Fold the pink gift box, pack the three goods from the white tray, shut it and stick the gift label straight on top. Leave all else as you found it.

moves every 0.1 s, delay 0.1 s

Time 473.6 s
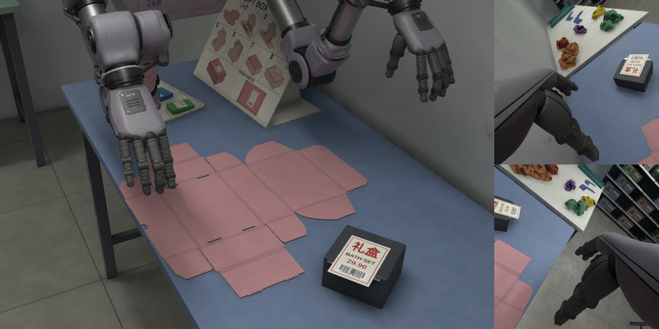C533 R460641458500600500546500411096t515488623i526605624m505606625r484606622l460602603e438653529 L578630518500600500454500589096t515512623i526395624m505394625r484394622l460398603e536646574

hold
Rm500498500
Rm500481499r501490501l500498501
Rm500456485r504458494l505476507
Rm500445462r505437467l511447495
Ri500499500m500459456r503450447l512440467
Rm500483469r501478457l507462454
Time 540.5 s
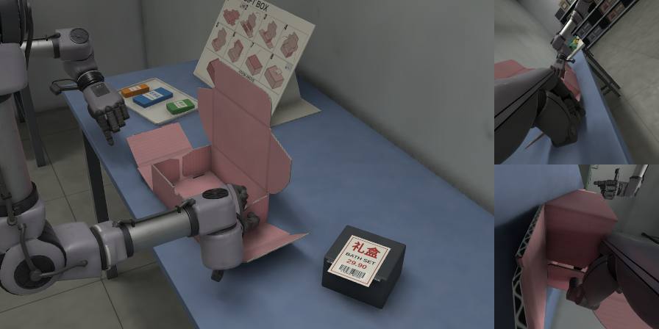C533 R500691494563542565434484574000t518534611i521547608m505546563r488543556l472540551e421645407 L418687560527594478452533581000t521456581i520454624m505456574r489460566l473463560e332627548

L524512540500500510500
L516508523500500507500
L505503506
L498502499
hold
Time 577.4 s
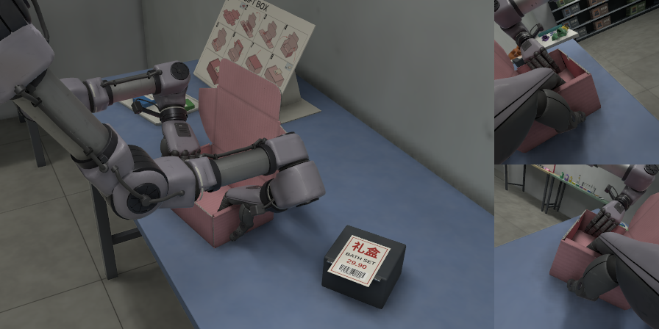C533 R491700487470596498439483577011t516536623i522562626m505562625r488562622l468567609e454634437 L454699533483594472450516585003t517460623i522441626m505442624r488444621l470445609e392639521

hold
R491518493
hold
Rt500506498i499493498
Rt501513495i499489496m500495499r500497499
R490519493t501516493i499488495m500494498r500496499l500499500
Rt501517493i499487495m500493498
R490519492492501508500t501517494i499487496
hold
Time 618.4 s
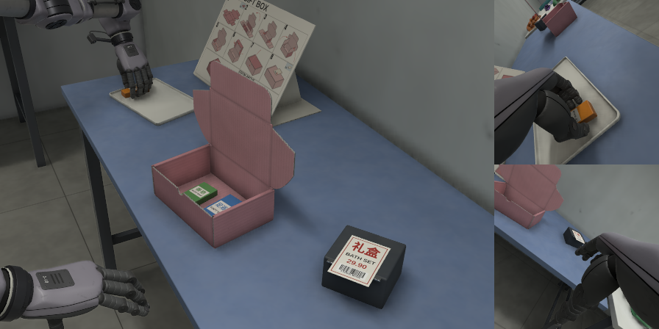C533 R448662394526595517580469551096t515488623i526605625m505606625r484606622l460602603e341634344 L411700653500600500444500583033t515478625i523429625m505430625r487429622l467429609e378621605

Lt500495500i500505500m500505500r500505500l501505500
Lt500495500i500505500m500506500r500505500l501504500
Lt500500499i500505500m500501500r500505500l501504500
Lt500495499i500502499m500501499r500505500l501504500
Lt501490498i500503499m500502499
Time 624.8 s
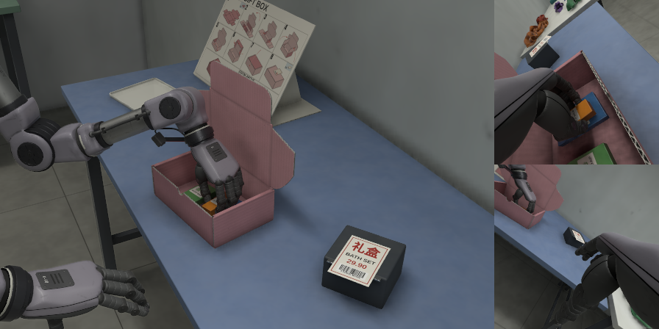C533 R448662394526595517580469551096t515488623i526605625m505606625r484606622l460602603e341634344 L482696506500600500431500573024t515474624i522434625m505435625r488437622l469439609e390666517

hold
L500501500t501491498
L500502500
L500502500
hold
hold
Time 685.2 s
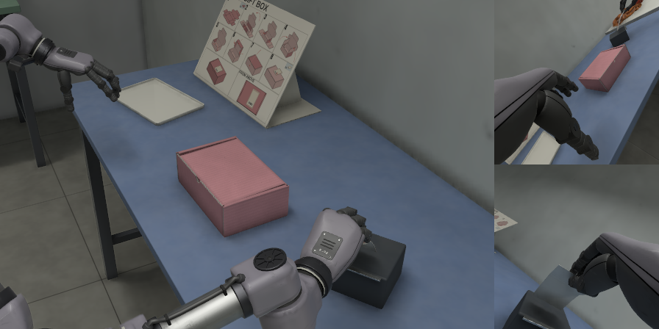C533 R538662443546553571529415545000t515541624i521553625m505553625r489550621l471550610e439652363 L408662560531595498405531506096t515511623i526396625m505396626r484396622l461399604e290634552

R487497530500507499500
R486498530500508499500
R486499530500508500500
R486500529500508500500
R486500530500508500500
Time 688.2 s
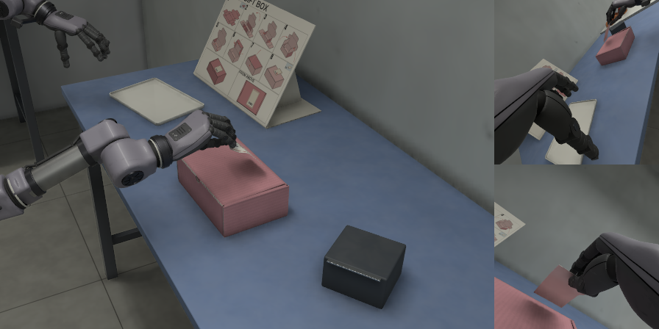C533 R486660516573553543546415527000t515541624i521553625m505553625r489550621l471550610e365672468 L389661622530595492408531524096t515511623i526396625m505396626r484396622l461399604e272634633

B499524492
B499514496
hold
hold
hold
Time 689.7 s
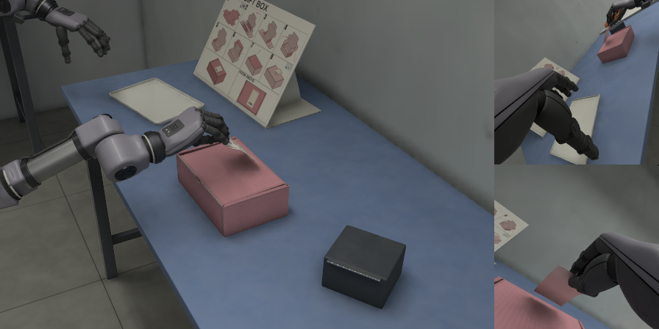C533 R484663521574553541547415526000t515541624i521552625m505553625r489551621l471550610e360672477 L388661627530595492408531525096t515511623i526396625m505396626r484396622l461399604e271634644

R496518499497500505500
R494516496496500507500
R493516495496500508500
R493516496496500508500
R493516497495500509500
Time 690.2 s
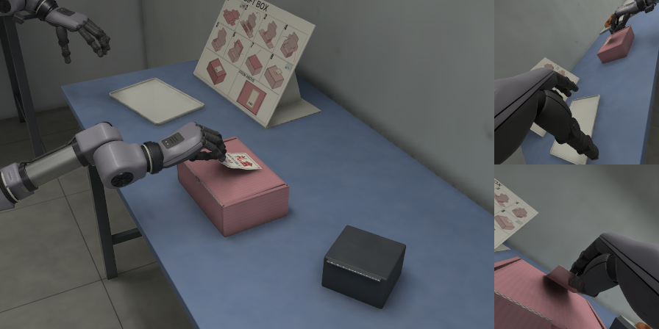C533 R481673519568564537556423531000t515541624i521552625m505553625r489551621l471550610e358672478 L388661627530595491408531525096t515511623i526396625m505396626r484396622l461399604e271634644

R495515498494500511500
R497513499493500511500
R499508499496500507500
hold
hold
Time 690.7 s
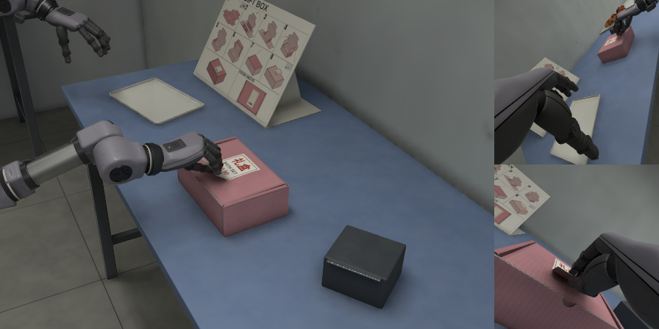C533 R479680518556577531567436538000t515540624i521552625m505553625r489552621l471550610e358672479 L388661627530595492408531525096t515511623i526396625m505396626r484396622l461399604e271634644

hold
hold
hold
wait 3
R500499500t501503499i500498499m500499499
R501498501499500501500t501500500i500500501m500499500
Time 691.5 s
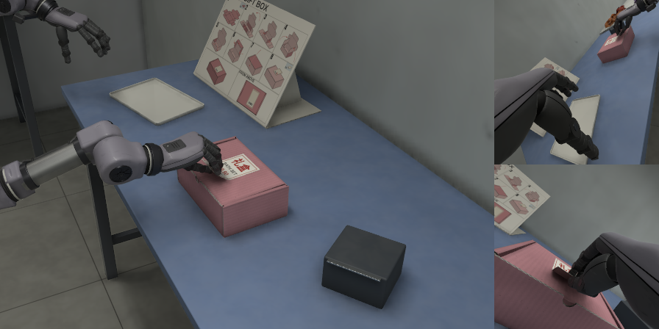C533 R479680518557577531567436538000t515540624i521552625m505553625r489552621l471550610e358672479 L388661627530595492408531525096t515511623i526396625m505396626r484396622l461399604e271634644

R503497502496500507500t500499500i500501500m500501500r500501500l500501500
R505497502493500512500
R506498503492500515500t500499500i500502499m500502500r500502500l500502500
R505499503492500516500t500498500i500502500m500502500r500502500l500502500
R505500503492500516500t500494500i501506500m500506500r499506500l499504500
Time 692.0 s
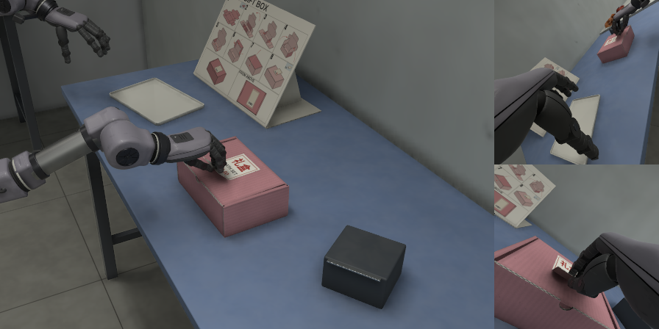C533 R480679519544586524575450543000t515539624i521553625m505554625r489553621l471551610e365670482 L388661627530595492408531525096t515511623i526396625m505396626r484396622l461399604e271634644

R506501503492500515500t500489500i501509501m500510500r499511500l498508500
R506501503492500515500t500485500i501512501m500512501r499511500l496518500
R506501503492500515500t500483500i501512501m500512501r499512501l497513500
R505501503491500515500t500481499i501512500m500511500r499511501l497514500
R505502503491500515500t500481498i501512500m500511500r499511501l498510500
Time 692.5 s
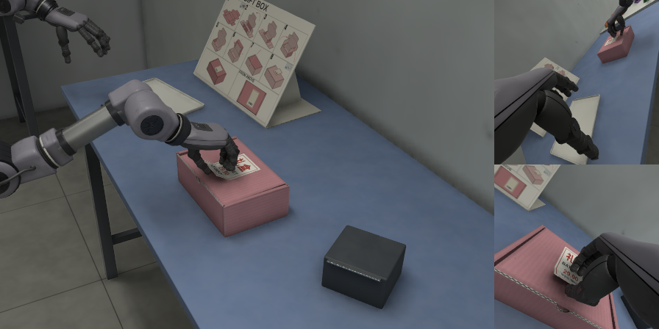C533 R482680520518598510585480548029t515523624i522567626m505567626r488566621l468567610e378662489 L388661627530595492408531525096t515511623i526396625m505396626r484396622l461399604e271634644

R505502503492500515500t500481498i501511500m500511500r499511500l497513500
R504502502493500514500t500483498i501511500m500511500r499512500
R501501500495500509500t500485498i501511500m500511500r499512500l498511499
R498502498i501510500m500510500r499509500
R495503498t500504502i501509500m500508500
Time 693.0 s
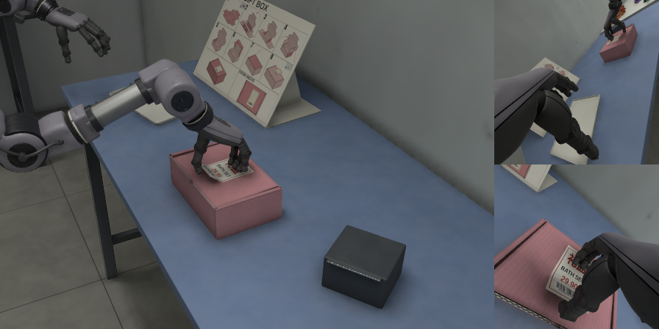C533 R484680521493600496587508549071t516497622i524582625m505583625r486585622l464584610e390651494 L388661627530595492408531525096t515511623i526396625m505396626r484396622l461399604e271634644

R495502498t500511503i501508500m500507500
R495498500t500511502i501507499l500501500
R496493502t500505501
R502492504i500499500m500499500l500501500
R510494507i500496500m500497500
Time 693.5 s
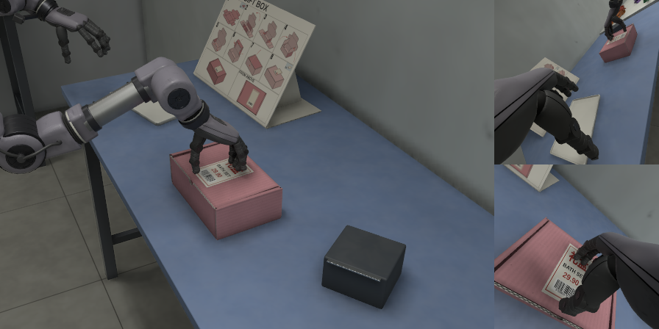C533 R481679520493600496587509549074t516504624i525593625m505593625r485589622l463589609e389652495 L388662627530595492408531525096t515511623i526396625m505396626r484396622l461399604e271634644

R515498509
R516501509i500498500m500498500
R511507507
R505509503
R496501498
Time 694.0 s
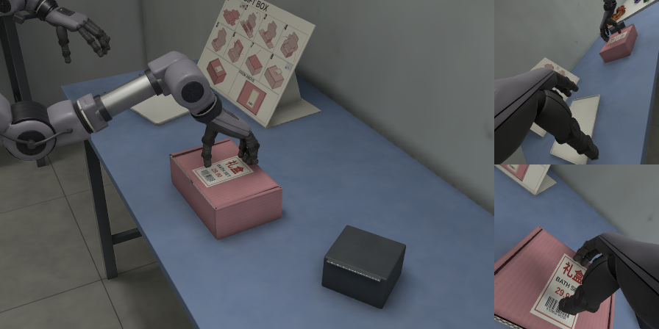C533 R488679524492600496587509549071t516504624i524589625m505590625r485589622l463589609e394646497 L388661627530595492408531525096t515511623i526396625m505396626r484396622l461399604e271634644

R487491493
R475492486
R466497481
R464501480
R469503483
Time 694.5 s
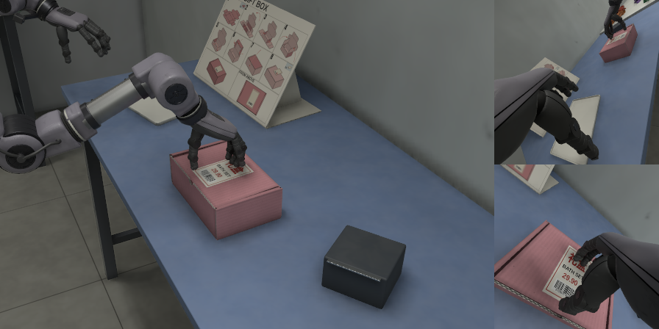C533 R478677519493600496587508549071t516504624i524589625m505590625r485589622l463589609e387654494 L388661627530595491408531525096t515511623i526396625m505396626r484396622l461399604e271634644

R483508490
R494511496
R500508500
hold
hold
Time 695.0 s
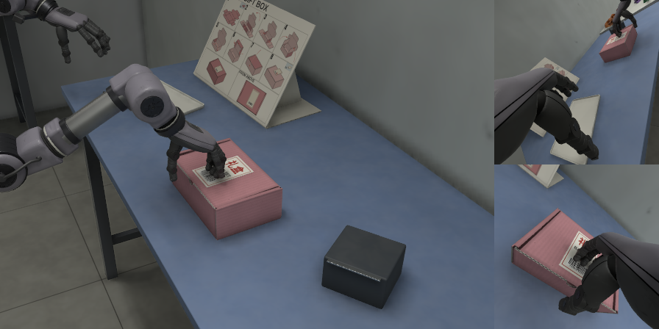C533 R470681514493600496587508549070t516504624i524589625m505589625r485589622l463589609e380660491 L388661627530595492408531525096t515511623i526396625m505396626r484396622l461399604e271634644

hold
hold
R500491500501500499500
R501483500502500496500
R503480499505500491500
R504482499507500488500
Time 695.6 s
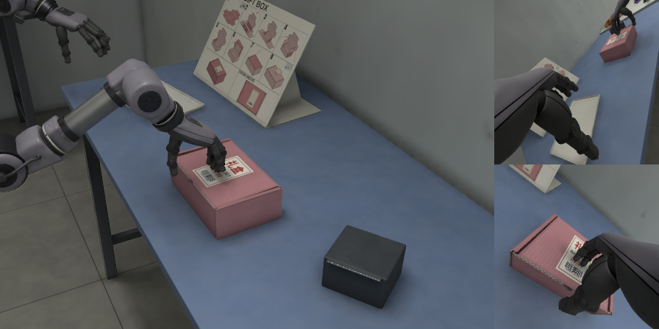C533 R471676514497600498587503549071t516504624i524589625m505589625r485589622l463589609e380660491 L388661627530595491408531525096t515511623i526396625m505396626r484396622l461399604e271634644

R504483499508500486500
R504484500508500486500
R504484501508500486500
R505483500508500486500
R504484499507500486500
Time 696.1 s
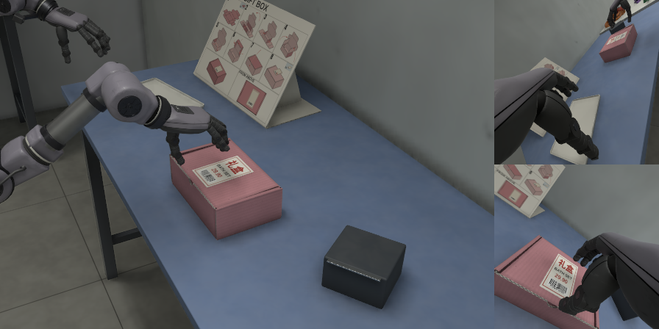C533 R474667515523597513584474547071t516504624i524589625m505589625r485589622l463589609e374665486 L388661627530595491408531525096t515511623i526396625m505396626r484396622l461399604e271634644

R504485500507500487500
R502491500505500492500
hold
hold
hold
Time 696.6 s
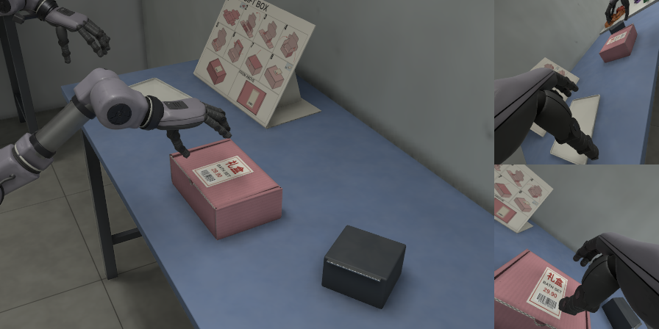C533 R476661515537591521579458545071t516504624i524589625m505589625r485589622l463589609e370667482 L388661627530595492408531525096t515511623i526396625m505396626r484396622l461399604e271634644

R500500500
hold
R503504503498500504500
R509511507494500510500
R513515510492500515500
R514516510491500517500
R513517510490500517500
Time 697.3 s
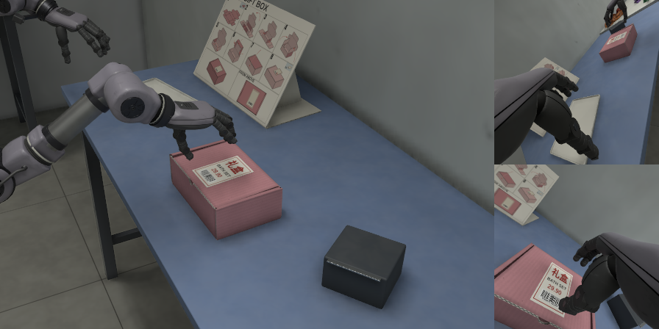C533 R478666517525596514584472547071t516504624i524589625m505589625r485589622l463589609e377663487 L388661627530595492408531525096t515511623i526396625m505396626r484396622l461399604e271634644

R513517510490500516500
R511517510492500515500
R510517508493500513500
R506517504495500508500
R502518502
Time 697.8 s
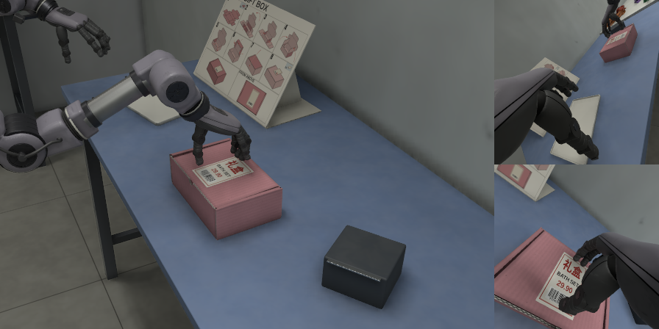C533 R484675522495600498587505549071t516504624i524589625m505589625r485589622l463589609e391650495 L388661627530595492408531525096t515511623i526396625m505396626r484396622l461399604e271634644

R500515501
R499507500500500500500
R498499498
R493492496
R485489492
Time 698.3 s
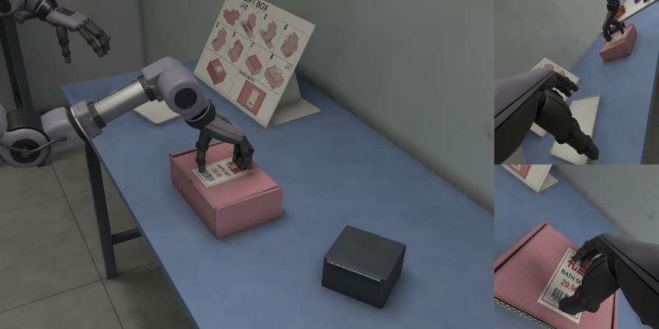C533 R484680522493600496587508549070t516504624i524589625m505589625r485589622l463589609e391650495 L388661627530595492408531525096t515511623i526396625m505396626r484396622l461399604e271634644

R476493487
R469498483
R466500481
R471502484
R481506489
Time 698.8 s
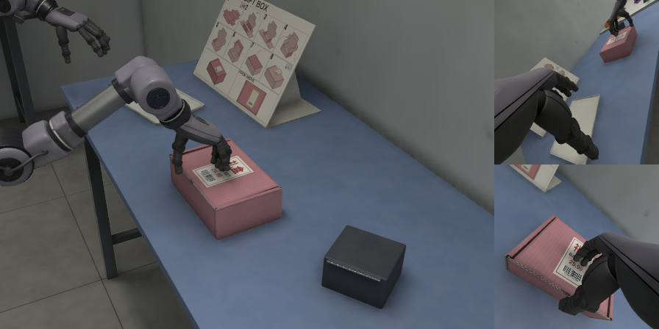C533 R471677515493600496587508549071t516504624i524589625m505589625r485589622l463589609e382659491 L388661627530595491408531525096t515511623i526396625m505396626r484396622l461399604e271634644

R491509495
R497511498
R500509499
hold
hold
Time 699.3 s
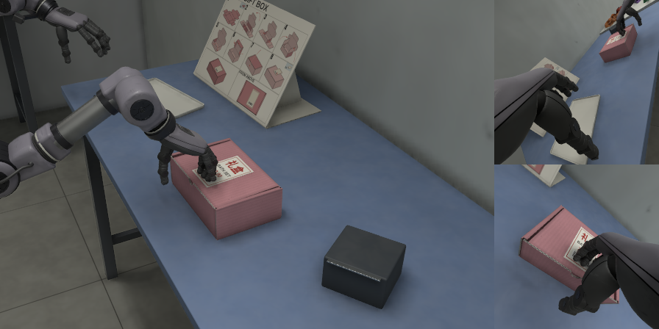C533 R466681512493600496587508549070t516504624i524589625m505589625r485589622l463589609e376663489 L388661627530595492408531525096t515511623i526396625m505396626r484396622l461399604e271634644

hold
R498491499500500500500m500501501
R497480498501501497500i500500501
R495474495504501492500
R491474492507500488500
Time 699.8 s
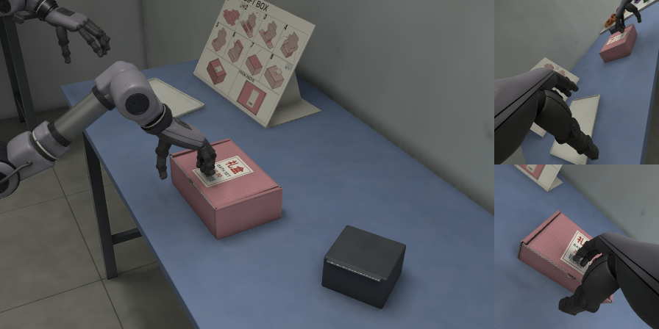C533 R465675511497600498587504549071t516504624i524589626m505590626r485589622l463589609e376663488 L388661627530595491408531525096t515511623i526396625m505396626r484396622l461399604e271634644

R488474490509500485500
R488474490509500484500i500500499
R488475491509500484500
R490476491508500485500
R493485494505500491500
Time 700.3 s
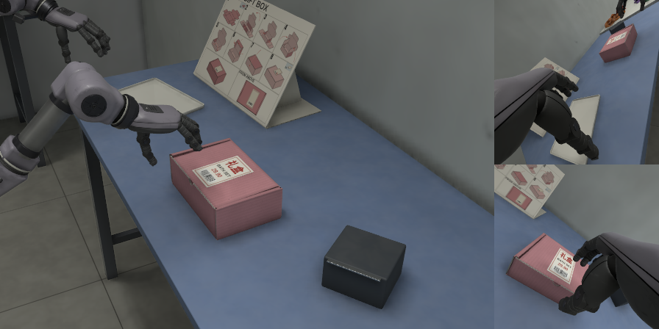C533 R460661507525596513584472547071t516504624i524589625m505590626r485589622l463589609e366669479 L388661627530595491408531525096t515511623i526396625m505396626r484396622l461399604e271634644

hold
R501500500501500499500
hold
hold
hold
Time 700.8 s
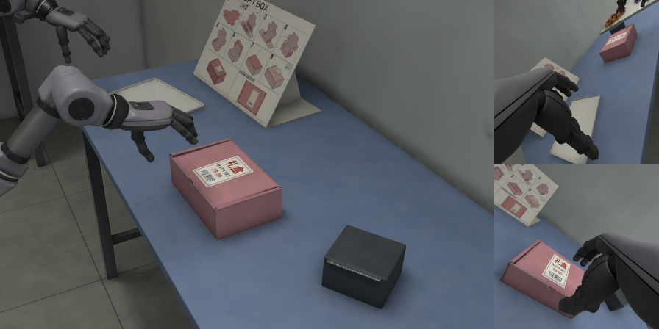C533 R459659506530594517582465546071t516504624i524589625m505590626r485589622l463589609e363671475 L388661627530595491408531525096t515511623i526396625m505396626r484396622l461399604e271634644

hold
hold
hold
hold
hold
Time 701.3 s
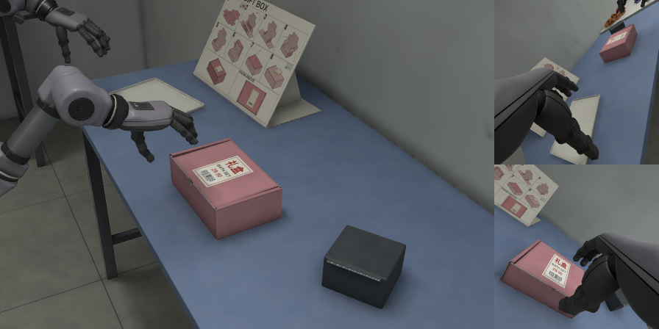C533 R459659506530594517582465546071t516504624i524589625m505590626r485589622l463589609e363671475 L388661627530595492408531525096t515511623i526396625m505396626r484396622l461399604e271634644

hold
hold
hold
hold
hold
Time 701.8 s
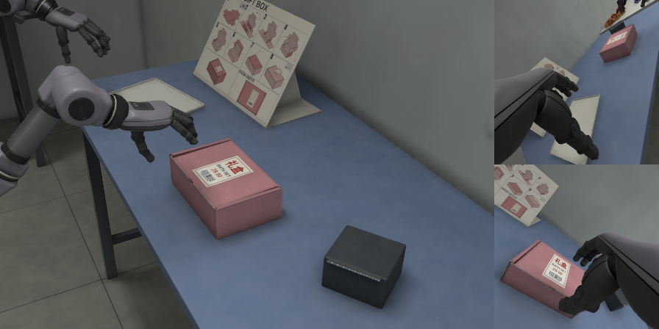C533 R459659506530594517582465546071t516504624i524589625m505590626r485589622l463589609e363671475 L388661627530595492408531525096t515511623i526396625m505396626r484396622l461399604e271634644

done
